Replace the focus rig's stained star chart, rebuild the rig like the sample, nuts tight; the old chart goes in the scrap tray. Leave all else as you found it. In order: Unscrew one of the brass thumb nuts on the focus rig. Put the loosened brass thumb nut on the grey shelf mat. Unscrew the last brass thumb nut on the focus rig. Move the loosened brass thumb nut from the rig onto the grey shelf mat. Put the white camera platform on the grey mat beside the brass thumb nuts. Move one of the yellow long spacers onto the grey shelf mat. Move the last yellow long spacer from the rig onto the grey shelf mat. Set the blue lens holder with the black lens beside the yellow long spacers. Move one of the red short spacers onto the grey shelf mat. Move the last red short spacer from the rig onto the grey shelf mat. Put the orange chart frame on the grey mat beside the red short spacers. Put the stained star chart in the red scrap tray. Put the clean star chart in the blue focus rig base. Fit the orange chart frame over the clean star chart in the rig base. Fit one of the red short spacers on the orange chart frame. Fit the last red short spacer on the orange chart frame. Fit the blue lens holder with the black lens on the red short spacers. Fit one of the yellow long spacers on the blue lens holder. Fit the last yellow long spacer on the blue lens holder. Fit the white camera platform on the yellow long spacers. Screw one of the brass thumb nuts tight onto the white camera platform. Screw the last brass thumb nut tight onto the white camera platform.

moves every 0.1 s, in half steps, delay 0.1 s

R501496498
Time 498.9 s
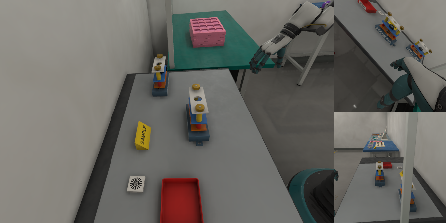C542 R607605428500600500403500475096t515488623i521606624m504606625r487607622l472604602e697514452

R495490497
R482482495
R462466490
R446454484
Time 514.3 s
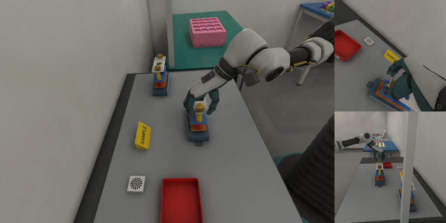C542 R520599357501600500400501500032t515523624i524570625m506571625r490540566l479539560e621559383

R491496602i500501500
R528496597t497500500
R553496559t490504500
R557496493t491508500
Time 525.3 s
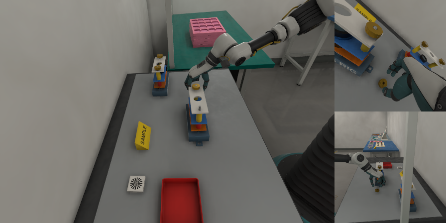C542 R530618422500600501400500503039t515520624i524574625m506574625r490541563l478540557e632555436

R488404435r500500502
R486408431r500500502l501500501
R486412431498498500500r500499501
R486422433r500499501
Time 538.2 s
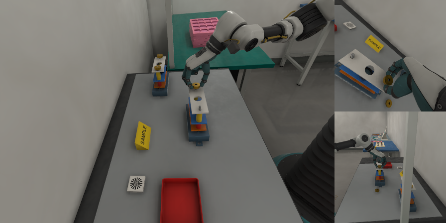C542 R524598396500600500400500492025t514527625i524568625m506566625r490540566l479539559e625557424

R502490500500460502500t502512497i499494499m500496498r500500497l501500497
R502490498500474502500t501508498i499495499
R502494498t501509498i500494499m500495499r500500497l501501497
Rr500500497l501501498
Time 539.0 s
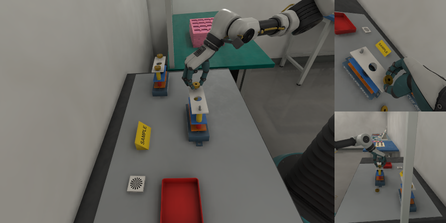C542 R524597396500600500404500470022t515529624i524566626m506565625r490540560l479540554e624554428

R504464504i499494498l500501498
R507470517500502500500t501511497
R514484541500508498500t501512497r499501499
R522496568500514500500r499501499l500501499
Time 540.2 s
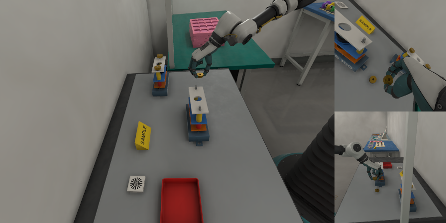C542 R535610433500600500400500496022t515529624i523566625m506565625r490542556l478542551e636540455

R520574566500514500500
R513582537500508500500
R507578513
R504560498
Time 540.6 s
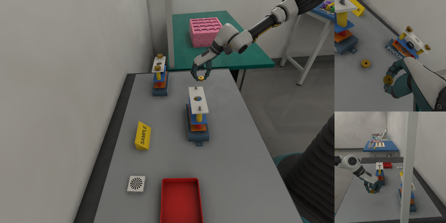C542 R538626445500600500400500503022t515529624i523566625m506565625r490542556l478542551e638549448

R500534496
R500514496
hold
hold
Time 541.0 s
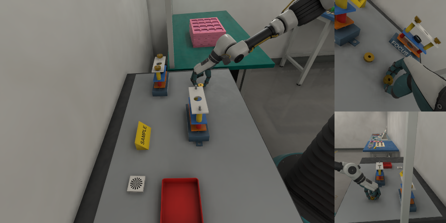C542 R538633445500600500400500503022t515529624i523566625m506565625r490542556l478542551e637552444

Rt501510498i500495499m500496499r500501500
R502498498t500503500i500498500m500499500
Rt500499500i500501500m500501500r500499500
Rt500497500i499503500m500503500r500499500
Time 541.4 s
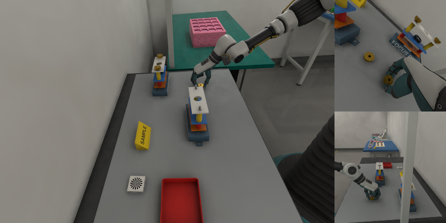C542 R538633445500600500400500503023t515528624i524567625m506565625r490543556l478542551e637552444

Rt500495500i500505500m500505500
R502494498t500482500i500517500m500517500r500500503l500498504
R500476498t501478500i500518500m500519500r500499504l500499503
R500454498i500514500r500499508l501498506
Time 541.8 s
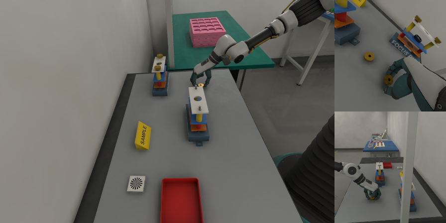C542 R538633445500600500400500503044t514518625i524577626m506576625r490542558l478541553e638552445

R499434490t500493500
R498426476l500500503
R491430447r500500502l500500502
R485436422t500501500l500500502
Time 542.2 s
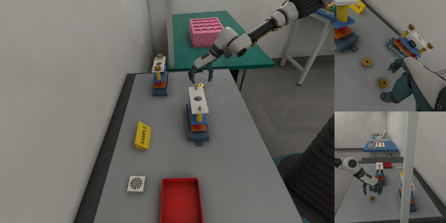C542 R538621442500600500400500503066t515506625i524587626m506587625r490541565l479540558e638545452

R480438404r500500501
R479438400
R477436398
R477436396
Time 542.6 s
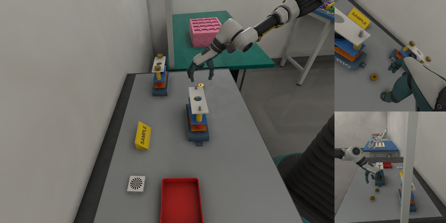C542 R534609425500600500400500503065t515507625i524587626m506587625r490541566l479539559e635548446

R479436398
R479440398
R477448394
R477460390
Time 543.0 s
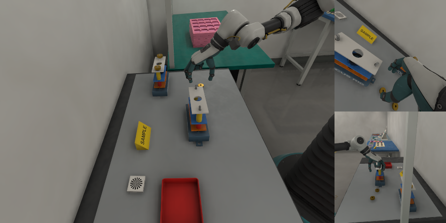C542 R529598405500600500400500503065t515507625i524587626m506587625r490541566l479539559e629556430

R477484392
R479506398
R485520422
R492522451
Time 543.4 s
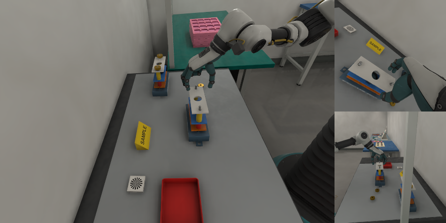C542 R525596385500600500400500503065t515507625i524587626m506587625r490541566l479539559e624561408

R498526480
R503528494t500505500i500495500m500494500
R504520500t500501500i500499500m500499500
R504508500t500506500i500497500m500497500r500500499l500500499
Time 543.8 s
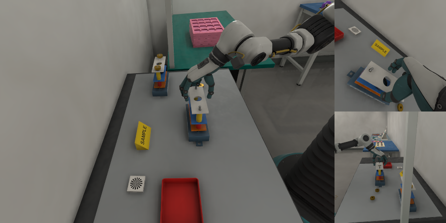C542 R524602381500600500400500503061t515509625i524585626m506584625r490541566l479539559e625562404

Ri500496500m500495500r500500501l500499500
Rm500495500
Rt500504500i500495500m500495500r500500501l500500501
R502496500t500501500i500499500m500499500
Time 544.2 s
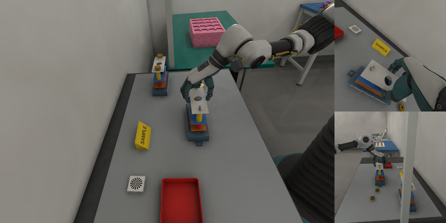C542 R524603381500600500400500503054t515512625i524581626m506581625r490540566l478539560e625562404

Rt500506500i500497500m500497500r500500498l501501499
Rt501512499i500495500m500495499r500500497l501500497
Rt501515498i500494499m500493499l501500497
R502488498r500500497
R500474498t501515498i499491499m500491498r500500497l501500497
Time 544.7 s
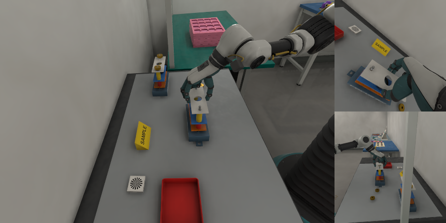C542 R524603381500600500400500503051t515514625i524581625m507581625r490540563l479539557e625562404

R500456500
R502444500r500500497
R503448506500502500500t500515498r500500497l500500498
R507464517500504500500
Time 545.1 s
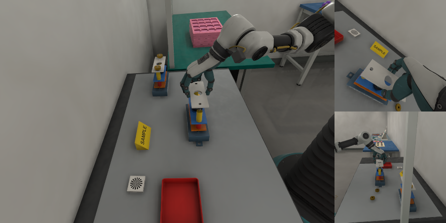C542 R523594381500600500400500503051t515514625i524580625m507580625r491540560l479539554e623561406

R511482539500506500500r500501497l500501498
R516492566500510500500
R520494590500514500500
R523496604500516500500t501515498i499492499r499501499l500501499
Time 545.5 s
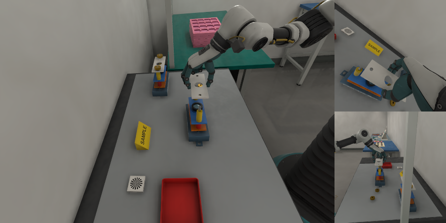C542 R526592392500600500400500510051t515514625i524580625m507580625r491541557l479540552e625559417

R525496609500518500500
R525500609500518500500
R525512607500516500500r500501499l500501499
R523532600500516500500
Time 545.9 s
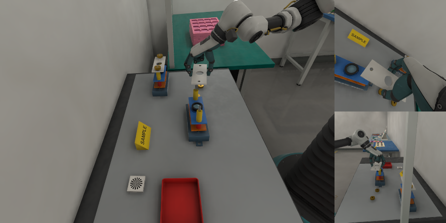C542 R530593413500600500402500521051t515514624i523580625m507580625r490542557l479541551e629551439

R521556588500514500500
R518576574500512500500
R515588560502510500500
R512596549502508500500
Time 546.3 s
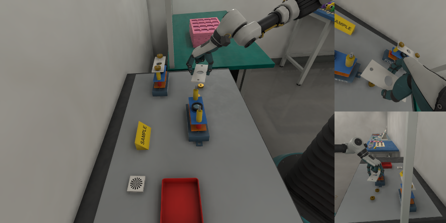C542 R533607429500600500404500529051t515514624i523580625m507580625r490542556l478542551e634549446

R509598537502506500500
R506598521500504500500
R503582506
R502560498
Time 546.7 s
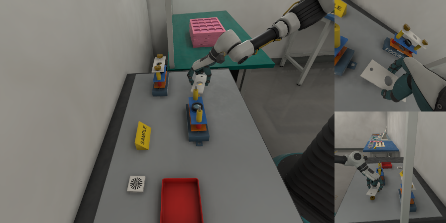C542 R534626434501600500405501532051t515514624i523580625m507580625r490542556l478542551e636557437

R500532498
R502512498
hold
hold
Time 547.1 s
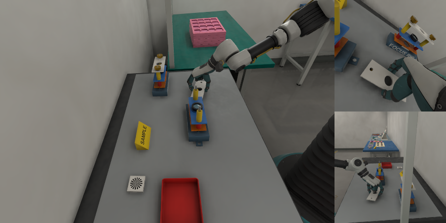C542 R534631434500600500405500532051t515514624i523580625m507580625r490542556l478542551e635559433

R502498498t501508500i500496500m500496500
Rt499500500i500499500m500499500
Rt500498500i500502500m500502500
Rt500496500i500504500m500504500
Rt500495500i500506500m500506500r500499502l500499501
R502494498r500497503l501497503
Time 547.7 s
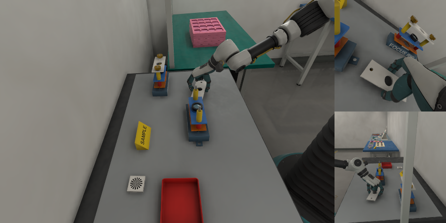C542 R534631434500600500405500532059t515509625i524584626m507584625r490542556l478542551e635559433

R500476498t500498500r500498506l501498505
R500452498t500506500i500494500m499493500r500499508l501498508
R501424492t500511500i500488500m499488500
R500406482500498500500t500511500m500488500l500500504
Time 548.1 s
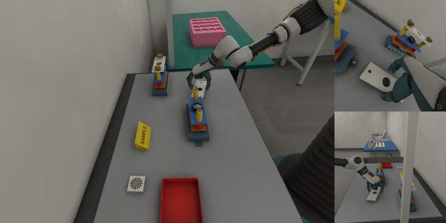C542 R534623434500600500405500532053t515512625i524580626m506580625r490540565l479539559e636556438

R494404455500494500500t500510500i500488500m500488500
R490414429500490500500t500509500i500494500m500495500r500500501
R488422409500488500500t500503500i500495500m500495500
R486424402500488500500t500504500m500498500
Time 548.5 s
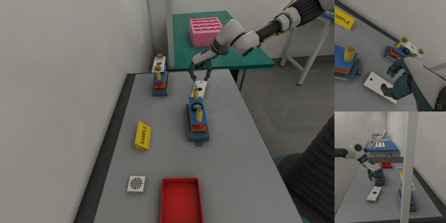C542 R533607422500600500404500527032t515523625i524570626m506570625r490540566l479539560e634553441

R485428400500488500500t500503499i500497499m500497499
R483434396500488500500t501508498i500495499m500496499r500500498l500500498
R483446392500488498500t500501500i500499500m500501500r499500500l500500499
R484458388500486500500i500501500m500501500l500500501
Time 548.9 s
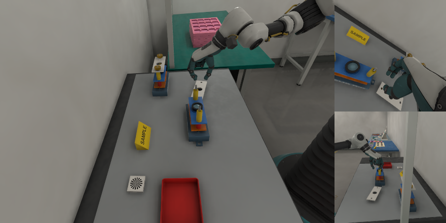C542 R529595403500600500402500519023t515528624i524566625m506566625r490540565l479539559e628558427

R484476384500486500500m500502501r500500501l500500501
R482490380500486500500t500499500
R482502380500486500500
R484508386500486500500
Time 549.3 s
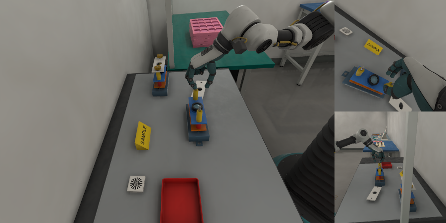C542 R525592380500600500401500510028t515525624i524568625m506568626r490540566l478539560e624562404

R488512409500488502500
R492516433500492502500
R497532464
R501546484500498500500
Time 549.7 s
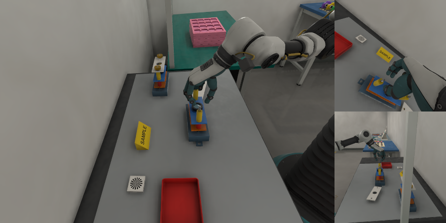C542 R523596366500600500400500504028t515525624i524568625m506568626r490540566l479539560e623561391

R502550496
R502542500t500506500i500496501m500493500
R502524500t500512500i500490501m500488500
R504510500t500511500i500489500m500494499
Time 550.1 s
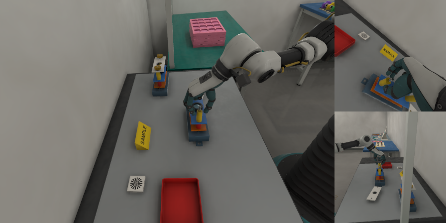C542 R523605365500600500400500504019t515530624i524565626m506563626r490540566l479539560e624562389

Rt500504500i500493499m500494499
Rt500503499i500499499m500498499
Rt501507497i499498498m500495498r500501498l500500498
Rt501509497r500500497l501500497
